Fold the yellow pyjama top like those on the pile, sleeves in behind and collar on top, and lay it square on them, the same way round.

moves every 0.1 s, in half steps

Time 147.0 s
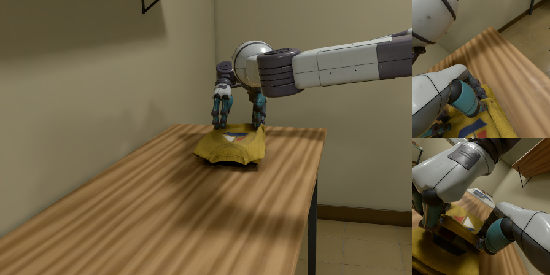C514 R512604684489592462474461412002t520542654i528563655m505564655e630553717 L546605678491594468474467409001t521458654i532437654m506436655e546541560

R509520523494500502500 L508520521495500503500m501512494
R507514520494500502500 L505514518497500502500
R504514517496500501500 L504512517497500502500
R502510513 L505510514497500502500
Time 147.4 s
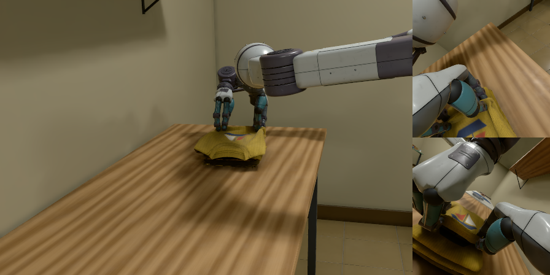C514 R513607688488590459474457413002t520542654i528563655m505564655e631556716 L547608682490593465474464410001t521458654i532437654m507436655e549542566

R501508509498500501500 L502508510
R502504506
hold
hold
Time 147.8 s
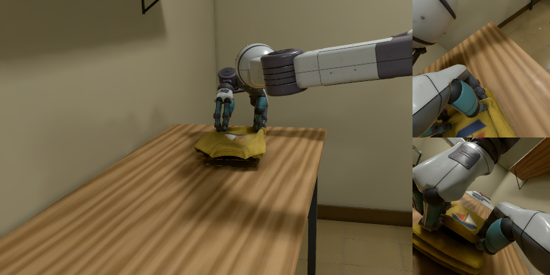C514 R514608689487590458475456414002t520542654i528563655m505564655e631557716 L547609683489593465474463411001t521458654i532437654m507436655e550542568

hold
hold
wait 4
L500500500499500498500
hold
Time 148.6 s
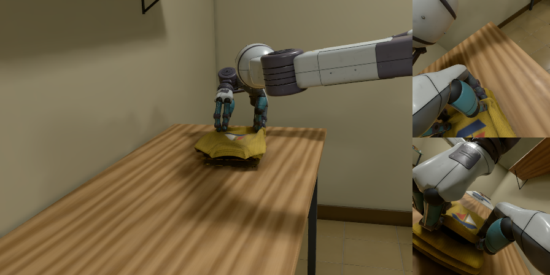C514 R514608689487590458475456414002t520542654i528563655m505564655e631557716 L547609683490593464474463411001t521458654i532437654m507436655e550542568

hold
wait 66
R500502503 L501502504
R502502506497500500500 L503502508498500501500
R502502510 L504502512
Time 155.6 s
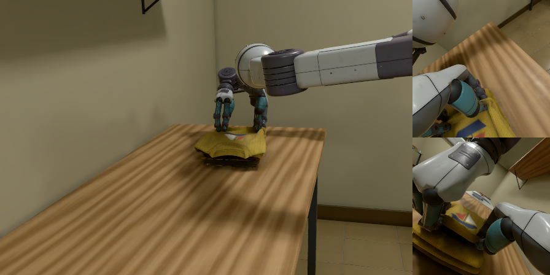C514 R514608690487590458474456414002t520542654i528563655m505564655e631557716 L547609683490593464474463411001t521458654i532437654m507436655e550542569

R503502515 L503502515498500501500
R504502517498498501500 L506502515498502501500
R505504518496500501500 L506502515497502502500
R504504517496500501500 L503502515
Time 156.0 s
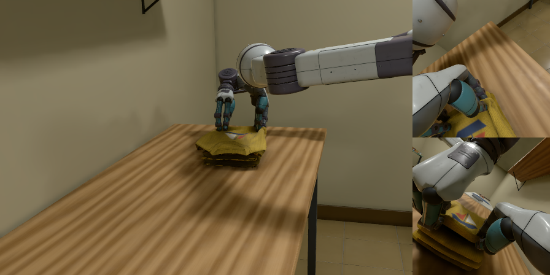C514 R515608693487589456475454415002t520542654i528563655m505564655e630558715 L548609686489592462474461412001t521458654i532437654m507436655e552542574

R504504517 L504502517497500500500
R504502517498500501500 L504504517
R504504517497500502500e498496501 L504504517498500501500
R504504517 L504502517
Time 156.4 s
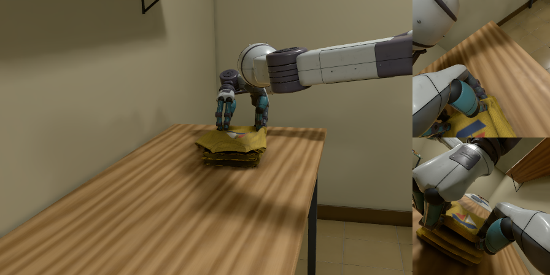C514 R516609696486587454475452416002t520542654i528563655m505564655e630558715 L549610690489591461474459412001t521458654i532437654m507436655e555542578

R504502517497500500500 L504502517498500501500
R505504514 L502502513
R501504509 L502502510498500501500
R501502504500500500500
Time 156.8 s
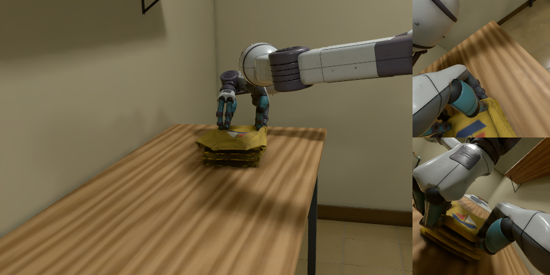C514 R516609699486587452475450417002t520542654i528563655m505564655e630558715 L550610692488591460474458413001t521458654i532437654m507436655e557542582

hold
hold
hold
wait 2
Rt504531489i501481492m502491495 Lt503470489i497515493m499510495
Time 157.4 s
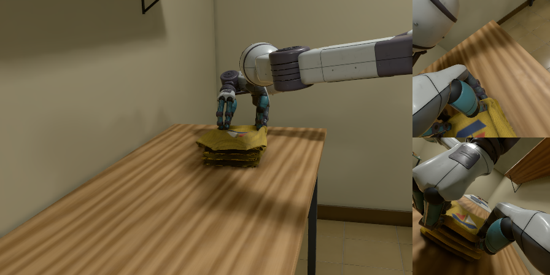C514 R516609699486587452475450417002t520542654i528563655m505564655e630558715 L550610693488591460475458413001t521458654i532437654m507436655e557542582

Rt503518494i502494497m501500497 Lt502483494i498504497m499500497
R500500500t501500498i503511499m500513499 L500500500t501500498i499488500m499488500
R500498500t501491499i503519500m500516499 L500498500t500509500i498481501m500485500
Rt500487500i501518500m500516500 L500498503t500512500i498481500m500485499e500490503
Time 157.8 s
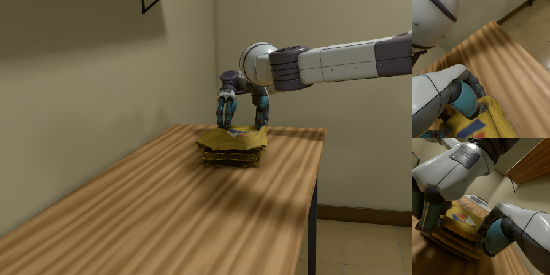C514 R517609699486587452475450417017t521539652i530577655m506577654e630558715 L550610693488591460474458413017t521461653i531423654m506424655e557542582

R498496501498500501500t500488501i500514500 L500498503t500512501m500489500
R500496503t500495500i500504499m500504500 L501496502t500504500i499496500m500494500
Rt500499500i500499499 L501498502i500501500
R502498503t500501500i500498500m500499500 L501498504
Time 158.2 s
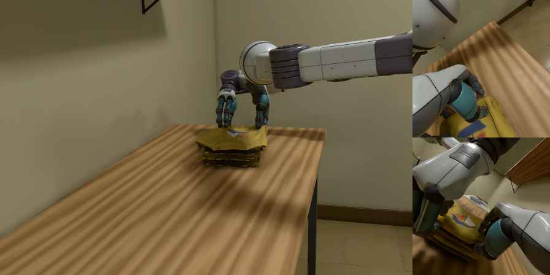C514 R516608699486586452475450417032t521532653i530584654m506584654e630558715 L550609693488591460474458413031t521468653i530416654m506416654e557540582

R502496506 L503496508t500499500i500501500
R504492512t500503500m500500501 L505492511
R505486514t501507499i500498499m500499500 L506486515
R507480517t500500501i500499500m500500501 L507480517
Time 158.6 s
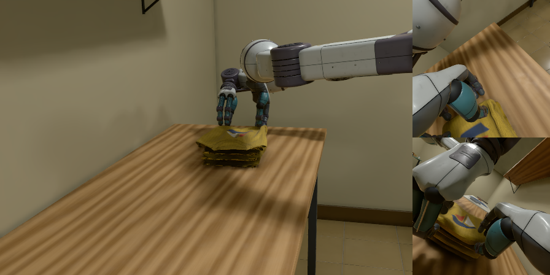C514 R517606702486586452476450417027t522536653i530582654m506583654e630557715 L551607696488591460474458413030t521467653i530417654m506416654e558539584

R507474520t500498500i500500501m500499500 L507474520
R507468520i500501501 L505468518
R504464517 L506462515
R504458512 L504458512
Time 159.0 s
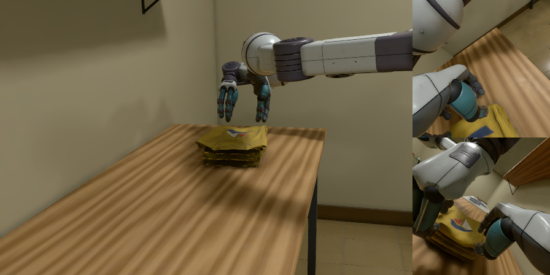C514 R518599706486586452475450417030t521533653i530583655m506583655e631554717 L552600699488591460474458413030t521467653i530417654m506416654e561536588

R503458508e505476511 L502458506
R502470503502500499500m500501500 L503468500502498499500
R501484502 L505480497504494499500
R498490501503502498500 L505484489506492501500e480488472
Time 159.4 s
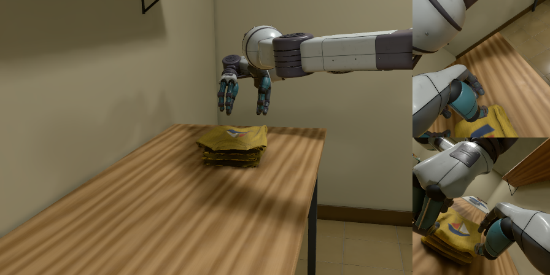C514 R519593707486587453475451417030t521533653i530583655m506584655e632551718 L553594699489592461477460411030t521467653i530417654m506416654e560533588

R498486504504504499500 L506480484507490500500e474486462
R500480503506506498500 L511474478512486499500
R500480503508506497500 L515474470513484498500
R495478503508506497500 L515472462512484499500
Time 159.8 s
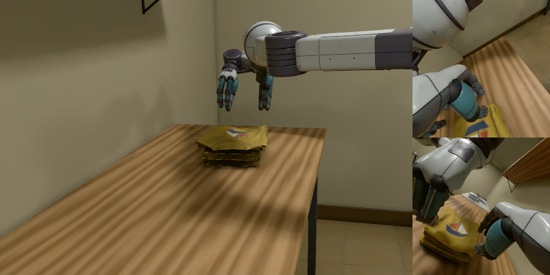C514 R518589708486589458471455415030t521533653i530583655m506584655e634548720 L556588694492594468486467407030t521467653i530417654m506416654e553531577

R495482503506506498500 L515476458512482499500
R493484505506506498500 L515478455513482498500
R493484505508508497500 L516480450514484500500
R492484503508506497500 L519482443514484500500e468494420
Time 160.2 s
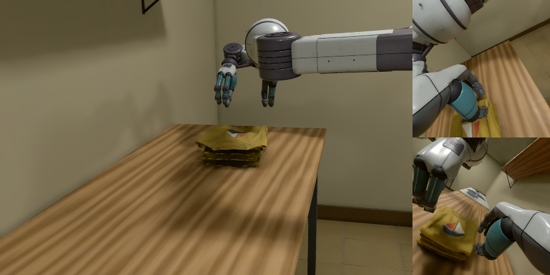C514 R517586709486592463466461415030t521533653i530583655m506584655e636545722 L559584685495597477498477403030t521467653i530417654m506416654e545531562

R492486506508506497500 L521484436513484498500
R489486505508506497500 L523486432510484498500
R488488504508506497500 L521490429512482499500
R486486505506506498500 L522492423512482499500
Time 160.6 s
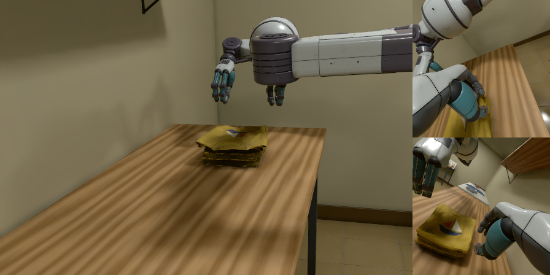C514 R515583710486594469461466414030t521533653i530583655m506584655e635542722 L564581670498599486511487402030t521467653i530417654m506416654e540531544

R486490505506506498500 L523494418512484499500
R485490503508506497500 L526496411512484499500e487510402
R485490503508506497500 L526498408512484499500e492510401
R486492505508506497500 L524500415510486498500e497514409
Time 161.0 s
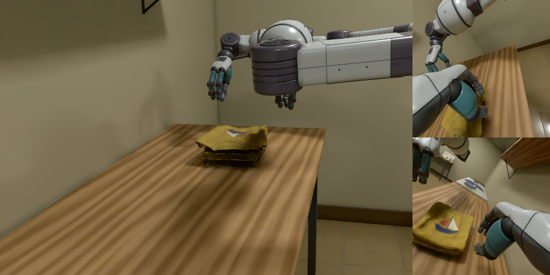C514 R512581711487596474457471415030t521533653i530583655m506584655e633540721 L569580652499600496523496403030t521467653i530417654m506416654e537533523

R488496504505506497500 L520502427508488497500e500516420
R489496505504504499500 L515502445506492498500e503510442
R492500506 L511504460503494500500
L506502481
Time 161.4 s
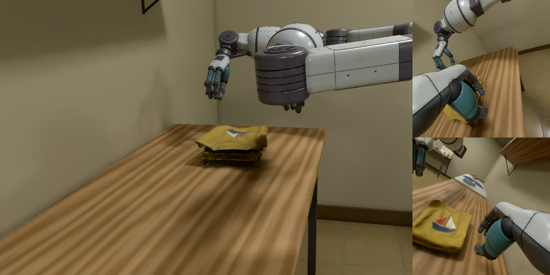C514 R510581712487596477455474415030t521533653i530583655m506584655e632538721 L572580641499600500529501404030t521467653i530417654m506416654e537536509

hold
L498500501499500498500
hold
R498500497t500498501i500502500m500501500 L500500500t500502500i500498500m500498500
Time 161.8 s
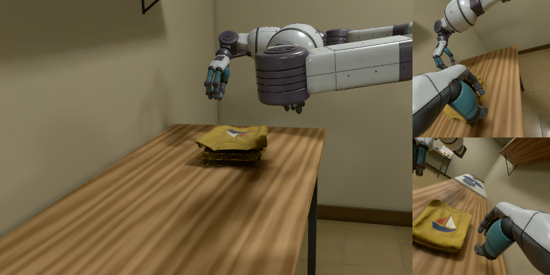C514 R510581712487596477455474415030t521533653i530583655m506584655e632538721 L572580641500600500529500404030t521467653i530417654m506416654e537536509

R493500490502500499500t500495501i500506500m500505500 L500504500500502500500t500506500i500494500m500494500
R489502484t500495501 L498510501500506500500
R482504474502500499500t500496500m500504500 L494516502500508500500
R475506468503500498500e480494489 L491520501500510500500
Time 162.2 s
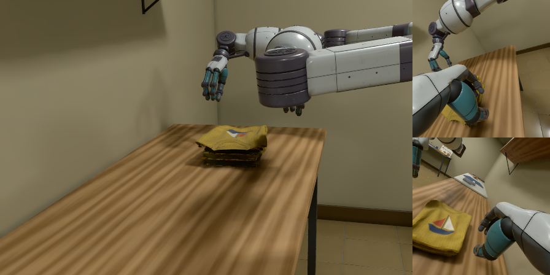C514 R507581708488597478454475415041t521527654i530589655m506589655e630538719 L572583641500600500525500403042t521473653i530411654m506411655e538537508

R468508461505500497500e474492484 L491524501500514500500
R463508455506500498500e467496481 L491528501500516500500
R463512448506498498500e465498478 L488532501500516500500
R463514448e467500477 L487534502500518500500
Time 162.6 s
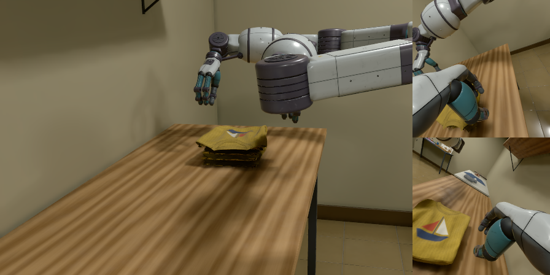C514 R499584698490598482455479413042t521527654i530589655m506589655e623537715 L570589641500600500513500401042t521473653i530411654m506410655e538540507

R464516449503500498500 L486532505502518499500
R467518453505500497500 L486530505502518499500
R469520453508498497500 L487530502500520500500
R471522455506498498500 L487528502500520500500
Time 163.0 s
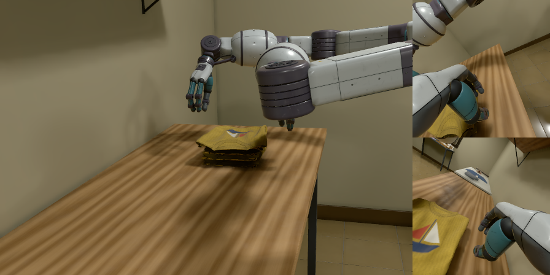C514 R492588688493599486455484412042t521527654i530589655m506589655e616538710 L567595642500600500499500400042t521473653i530411654m506410655e539543505

R473522458506500498500 L490528502500518500500
R477524460506500498500e476500480 L490528502500518500500
R479524463506498498500e476498480 L488526504500518500500
R481528467506498498500 L488526504500518500500e501506504
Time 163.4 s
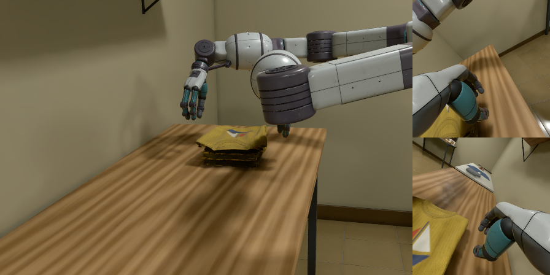C514 R488593680495599490455488411042t521527654i530589655m506589655e610538705 L564601643500600500485500401042t521473653i530411654m506410655e539546506

R484530467505498497500 L488526504500520500500e500506507
R487530468505498497500 L486522505500520500500e500508507
R489536471506500498500 L487524502500518500500e501512509
R490534472506500498500 L488522504500518500500
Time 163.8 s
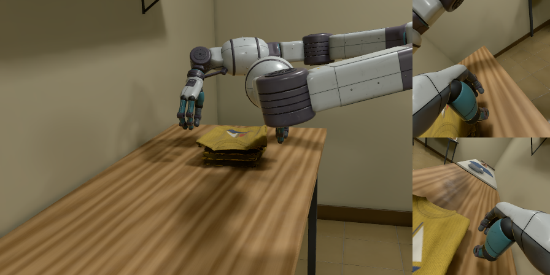C514 R485600673497600494456493411042t521527654i530589655m506589655e606540701 L562606644500600500471500404042t521473653i530411654m506410655e539548507

R494534475506500498500 L488520504500518500500
R497536478506498498500 L488520504500518500500
R499538481 L488518504500518500500
R500536483503498498500 L490518502500516500500
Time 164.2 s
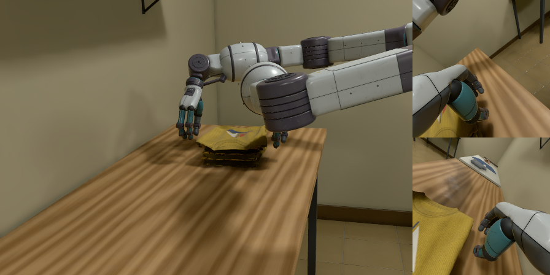C514 R484608669498600497457497410042t521527654i530589655m506589655e604543698 L559610644500600500458500409042t521473653i530411654m506410655e540551510

R502532486505500497500 L490514502500514500500
R502524489 L492510503500512500500
R503518493502500499500 L494506502500508500500
R502514496502498499500 L497504502500506500500
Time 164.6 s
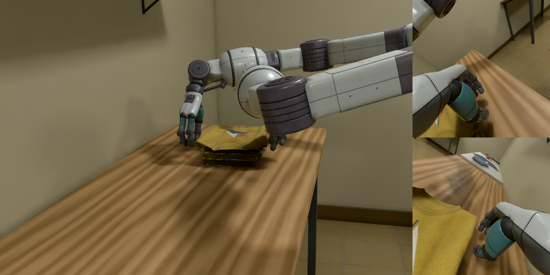C514 R485613667500600499457499410042t521527654i530589655m506589655e603545697 L558612645500600501451500413042t521473653i530411654m506410655e540553511

hold
L500502500
R500500500
hold
R502500499 L498500501
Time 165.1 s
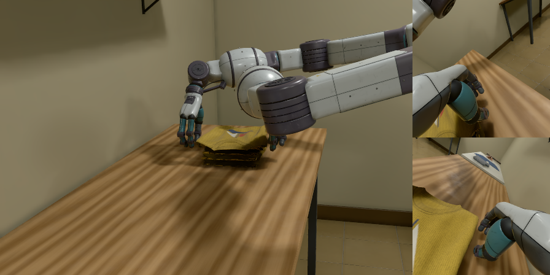C514 R485613667500600500457500410042t521527654i530589655m506589655e603545696 L558613645500600501451500413042t521473653i530411654m506410655e540553512

R506494498e506490508 L494498502
R510488498 L491494504
R512484496 L488492504
R514486495 L488496504
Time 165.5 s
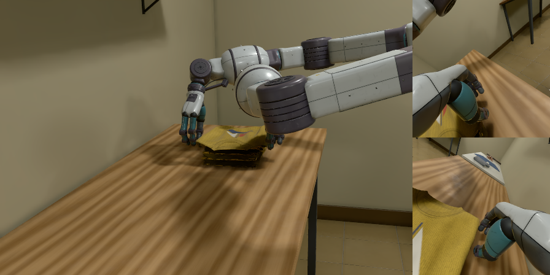C514 R487611666500600500457500410042t521527654i530589655m506589655e605543698 L555611645500600501451501413042t521473653i530411654m506410655e540553512

R514490495 L488498504
R515496494 L486500505
R517502496 L486500505
R517504496 L488502504e497492507
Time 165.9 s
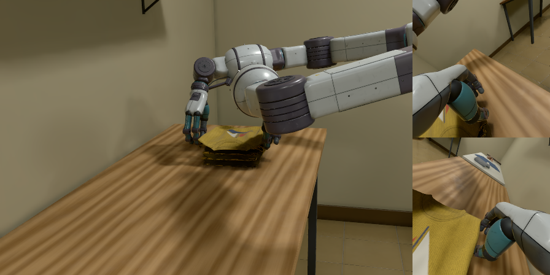C514 R490610665500600500457500410042t521527654i530589655m506589655e608543702 L553611646500600501450501413042t521473653i530411654m506410655e540553514

R517504496 L488504504
R514506495 L485504503
R514506495 L486504505
R514508495 L488504504
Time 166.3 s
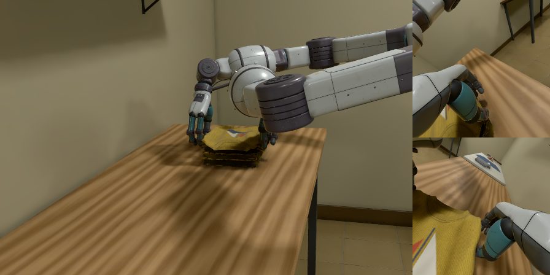C514 R494611664500600500457500410042t521527654i530589655m506589655e611544704 L550612647500600501450501413042t521473653i530411654m506410655e540552515

R512508496 L490506502
R512510496 L491504504
R512512496i501501500 L491504504
R510514498t501500500 L490506502
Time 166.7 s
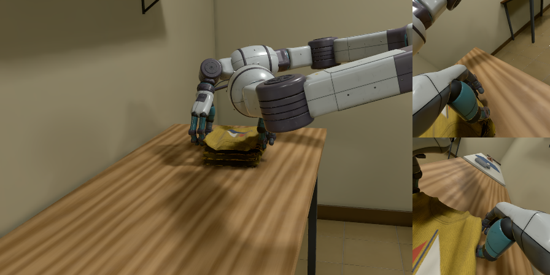C514 R495611663499600499457499410041t519527653i529589655m506589655e613544706 L549612648500600500451500413041t525472653i530411654m506410654e540553515

R508516497i502501500 L490506502t495502500
Rt503499500 L490508502
R506514498t504499500 Lt493503500m500501500
Rt505499500i502500500e501496502 Lt492504501
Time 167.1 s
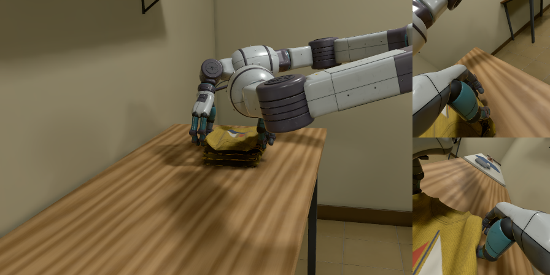C514 R496611663499600499457499410041t519527653i529589654m506589655e613544706 L549613648500600500451500413040t526471653i530411654m506410654e540553516

Rt506499500 Lt491504501m499501500
Rt505498500i502500500 Lt490504501
Rt505498500 Lt489505500m499501500
hold
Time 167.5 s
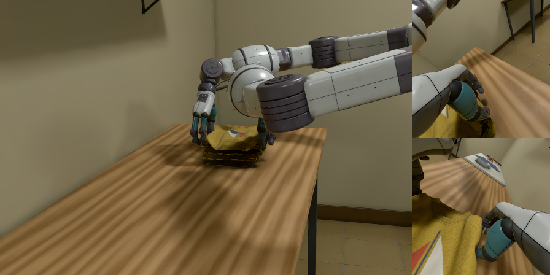C514 R496611663499600499457499410042t523527653i531589654m506589655e613544707 L549612648500600500451500413041t525472654i530411654m505411654e540553516

Rt503496501i501504501m500503500 L491506501t488507499i500499500m500499500
R498508501t502492501i501508501m500507500 L496504501500502500500t488511499i500495500m500495500
R498502501t501487501i501513501m500510500 L500500500t487516499i500492500m500490500
R494500502t501482500i501518500m500511500 L503498498t489519498i500490500m500488500
R491498504t500483499i500519499 L508496497t493518498i500490500m500490500
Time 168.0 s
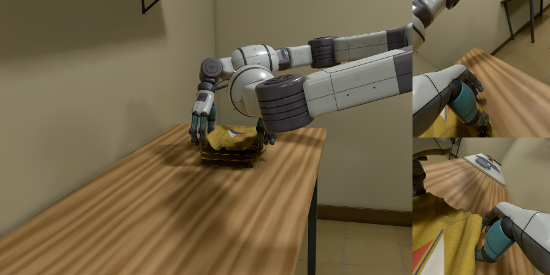C514 R496611663500600499457499410060t524518654i531598655m506599655e613543706 L549612648500600500451500413062t515485653i530403654m505402655e540553515

R485498506t499485499i500515499m500505500 L514496495t497514498
R480496507i499505500 L518496495t501508499m500498500
R477498506t498502500i499498500m500499499 L520496493t507495501i500499500
R473498507t498513501i499491501m500496500 L521496492t508491502
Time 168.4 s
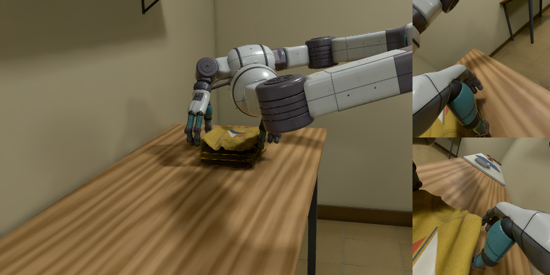C514 R492610664500600500457500410082t523504653i531610654m506603655e609543703 L553611646500600500450500413080t514497651i530397654m505397654e540552514

R472494510t499523500i499486500m500494499 L523494491t507491502e499490491
R472490510t500528498i499483500m500492499 L524492493t504495501
R481490508t500498500i499500500m500504500 L520490493500498500500
R489494508498500501500i500506500 L513492494500496500500
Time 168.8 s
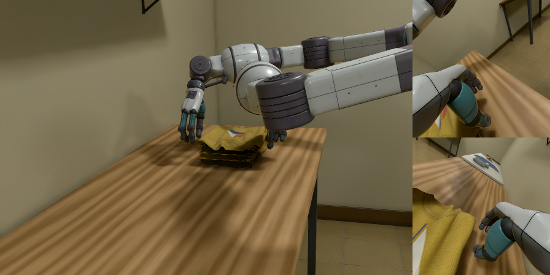C514 R486609666500600499457500409047t522528652i529595654m506596654e604543698 L557610645500600500451500413071t521488653i530397654m505397654e540551512

R489490512497500502500 L511490492500496500500
R487484516495500503500 L515486490500494500500
R489480522495500503500 L516482484500492500500
R492478530495500503500 L514478478500490500500
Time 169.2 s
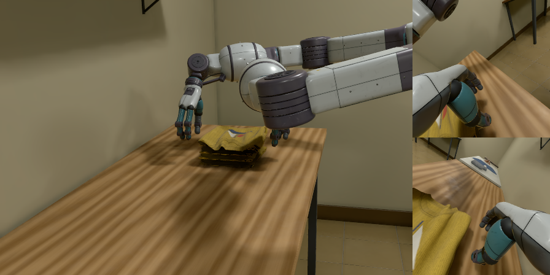C514 R484605670498600496458496410069t522514653i530603654m506603654e603543697 L560607642499600500455500411071t521488653i530397654m505397654e539549509

R495474535495500503500t500499500e498488501 L514476475502490499500
R500472539495502503500e501486509 L513472474502492499500
R505472543494500502500e507488507 L510472469499492498500
R510472549494500502500e507490510 L510470466499490498500
